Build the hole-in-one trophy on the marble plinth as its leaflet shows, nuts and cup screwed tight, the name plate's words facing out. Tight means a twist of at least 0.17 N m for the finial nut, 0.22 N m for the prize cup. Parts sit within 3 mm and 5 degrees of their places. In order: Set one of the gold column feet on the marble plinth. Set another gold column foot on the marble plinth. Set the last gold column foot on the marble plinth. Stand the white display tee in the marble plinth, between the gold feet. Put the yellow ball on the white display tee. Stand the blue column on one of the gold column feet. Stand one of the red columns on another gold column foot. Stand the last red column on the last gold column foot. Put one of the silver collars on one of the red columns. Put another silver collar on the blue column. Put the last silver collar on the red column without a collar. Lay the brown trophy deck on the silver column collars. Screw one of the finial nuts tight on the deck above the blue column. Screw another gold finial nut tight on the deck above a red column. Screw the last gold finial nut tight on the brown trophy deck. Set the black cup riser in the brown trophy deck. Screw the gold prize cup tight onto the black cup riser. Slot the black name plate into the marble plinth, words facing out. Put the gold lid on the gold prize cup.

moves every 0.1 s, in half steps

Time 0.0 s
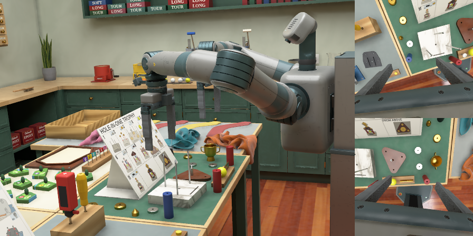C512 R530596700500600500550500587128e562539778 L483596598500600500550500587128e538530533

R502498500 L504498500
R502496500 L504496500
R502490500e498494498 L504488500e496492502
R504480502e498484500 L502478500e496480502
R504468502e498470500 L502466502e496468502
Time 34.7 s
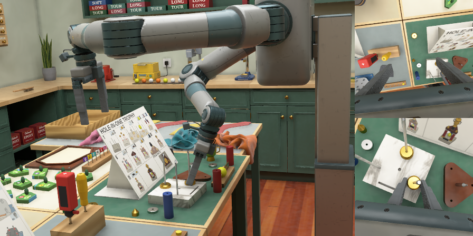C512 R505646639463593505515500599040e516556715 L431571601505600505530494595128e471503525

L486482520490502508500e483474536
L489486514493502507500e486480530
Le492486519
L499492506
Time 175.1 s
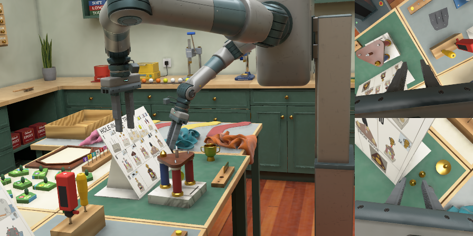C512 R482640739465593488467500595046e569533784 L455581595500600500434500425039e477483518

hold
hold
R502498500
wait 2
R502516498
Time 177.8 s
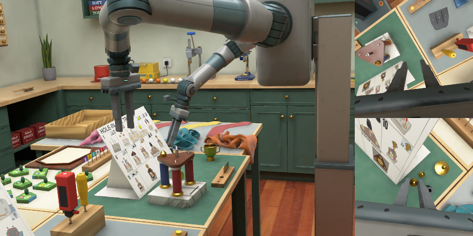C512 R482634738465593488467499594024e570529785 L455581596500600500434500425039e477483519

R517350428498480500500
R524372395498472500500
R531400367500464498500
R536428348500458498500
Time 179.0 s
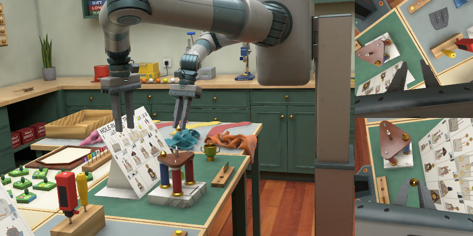C512 R497602672479593470418500557024e539521770 L455581596500600500434500425039e477483519

R542480329500454500500e381504384
R539498343498458500500e396510383
R535528366498464500500e419530391
R528552404498472500500
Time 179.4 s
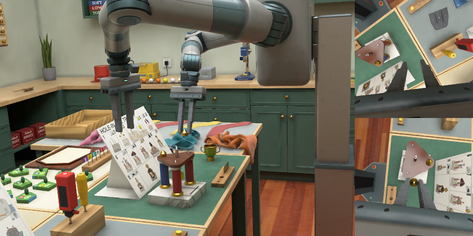C512 R503602646487593466407500536024e522523752 L455581595500600500434500425039e477483519

R518558444
R511546476
hold
hold
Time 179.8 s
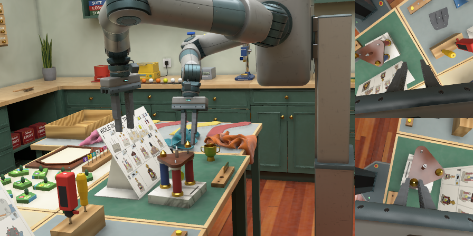C512 R505610639489593464404500529024e519529745 L455581595500600500434500425039e477483519

hold
hold
hold
R502504502
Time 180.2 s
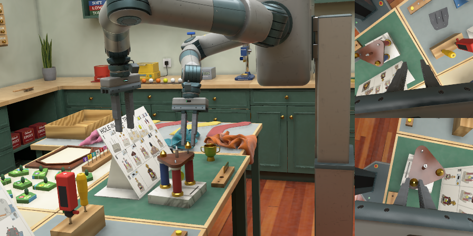C512 R505610639489593464404500529024e519530745 L455581595500600500434500425039e477483519

R502508502
R502512502
R502512502
R502512500
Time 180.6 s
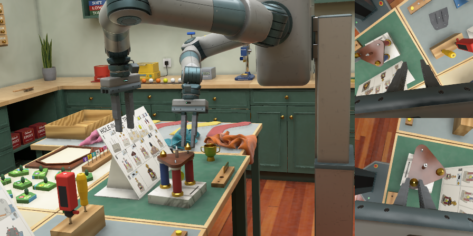C512 R505612639489593464404500529024e519531745 L455581595500600500434500425039e477483519

R502512500
R502512500
R502510500
R502510502
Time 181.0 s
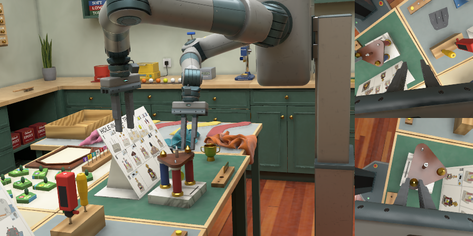C512 R505614639489593464404500529024e520532745 L455581595500600500434500425039e477483519

R504508503
hold
hold
R502498500
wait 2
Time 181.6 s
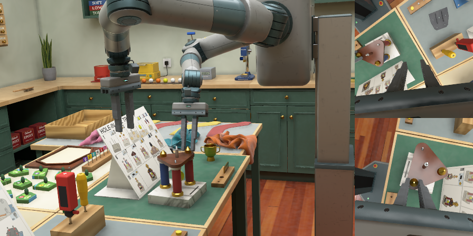C512 R505615639489593464404500529024e520533745 L455581595500600500434500425039e477483519

hold
hold
R502498500500500500515
hold
hold
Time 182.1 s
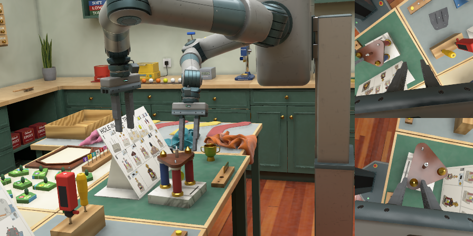C512 R504615639489593464404500529039e520533745 L455581595500600500434500425039e477483519

hold
R504500503502500500500
R504502503509500498500
R504504501517500495500
R502502500525500495500
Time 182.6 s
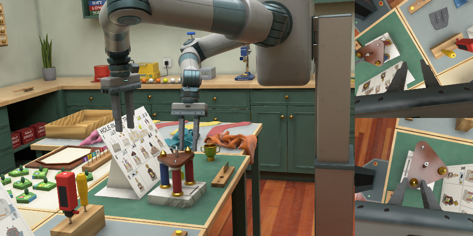C512 R505615639491595469404500529039e518532743 L455581595500600500434500425039e477483519

R502502498530500493500
R502500500532500492500
R504500501532500490500
R504498501532500490500
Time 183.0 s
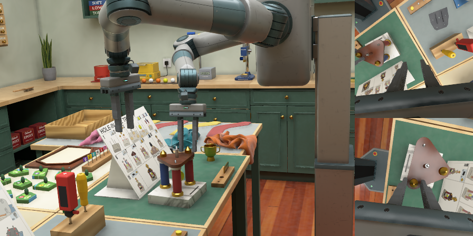C512 R505616639495599486404500529039e511527732 L455581595500600500434500425039e477483519

R504498501530500491500
R504498501526500493500
R504498501519500495500
hold
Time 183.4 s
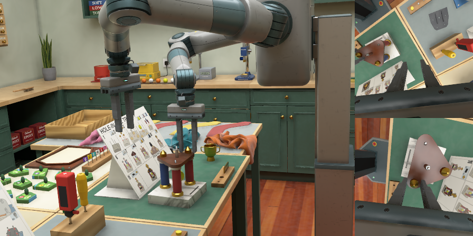C512 R505616638499600499404500529039e505524721 L455581595500600500434500425039e477483519

R502498502504500499500
R504498503
hold
hold
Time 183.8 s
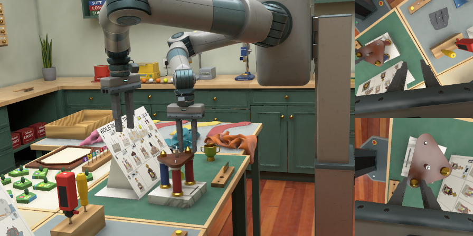C512 R505616639500600500404500529039e505524720 L455581595500600500434500425039e477483519

hold
hold
hold
R504500503
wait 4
R502498500500500500461
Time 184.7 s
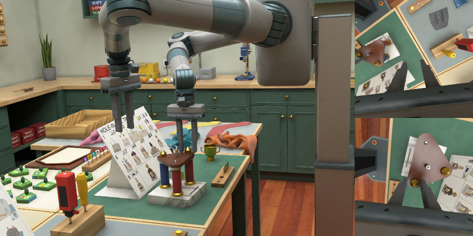C512 R505616639500600500404500529039e505524720 L455581595500600500434500425039e477483519

R502498500500508500500
R502498500500546500500
R504498501500590500500
R504498501500626500500
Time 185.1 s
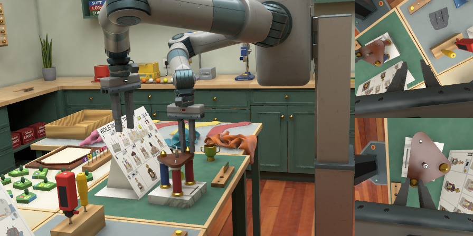C512 R505616639500600500411500546024e506525720 L455581595500600500434500425039e477483519

R504498501500642500500
R504498501500648502500
R504498501500650502500
R504498501500650502500
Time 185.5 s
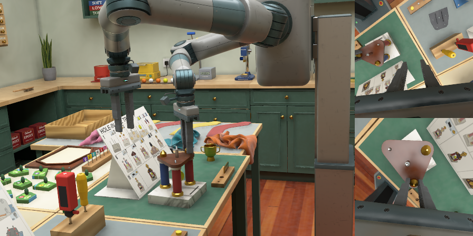C512 R505616639500600501470499595024e508533722 L455581595500600500434500425039e477483519

R504498501498650500500
R504498501498650500500
R504498501498650500500
R504498501500650502500
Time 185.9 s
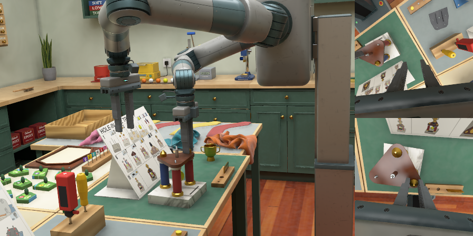C512 R505616639500600501549500587024e512542723 L455581595500600500434500425039e477483519

R504498501500650502500e531568500
R504498501500650502500
R504500501498650500500
R504500501498650500500
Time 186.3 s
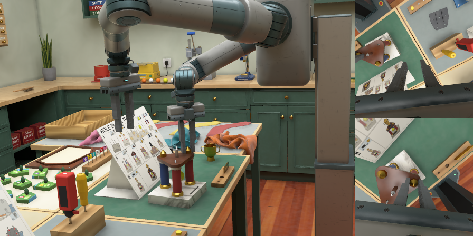C512 R505616639500600501597500523024e516552722 L455581595500600500434500425039e477483519

R504500501498650502500
R504500501500650502500
R504500501500650502500
R504500501500648500500e545572476
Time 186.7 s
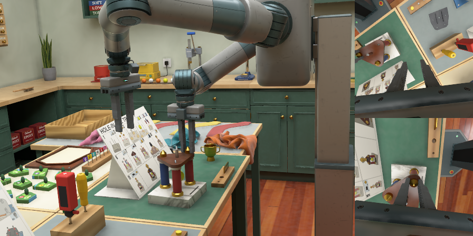C512 R505616639500600500583500445024e522563720 L455581595500600500434500425039e477483519

R504500501500648500500
R504500501500650500500
R504500501500650502500
R504500501500650502500e545562464
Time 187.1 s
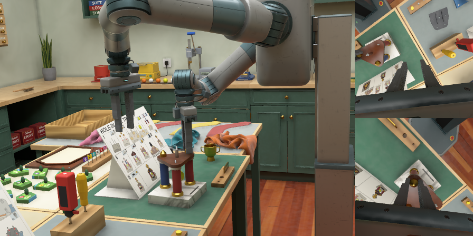C512 R505616639500600500517500401024e529574716 L455581595500600500434500425039e477483519

R504500501500650502500e531542475
R504500501500650500500e517522485
R504500501500650500500e505508495
R504500501498650500500e502502498
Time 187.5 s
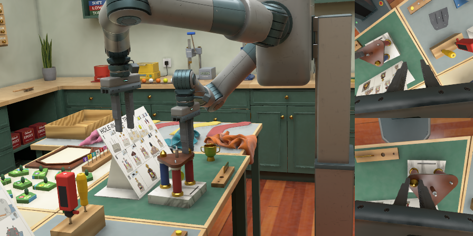C512 R505616639500600501440500420024e533579712 L455581595500600500434500425039e477483519

R504500501500642500500e500500500
R504500501500604500500
R504500501500560500500
Re498498502
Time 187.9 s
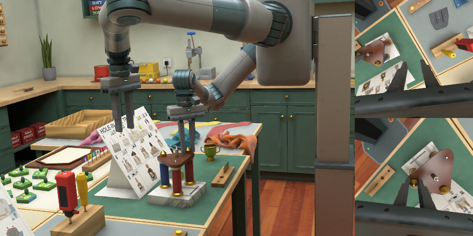C512 R505616639500600500404500472024e534580712 L455581595500600500434500425039e477483519

hold
hold
hold
hold
R502498500
